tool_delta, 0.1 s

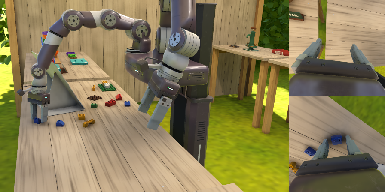R -478 521 1317, -5 100 -7, -86 0 51, 56. L 18 300 792, -39 92 0, -25 -10 96, 94. Base. Camera 543, 1 29 96, 100 -3 0

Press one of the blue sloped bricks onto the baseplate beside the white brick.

R501501500500500500500 L500500500500500500500 B500500500
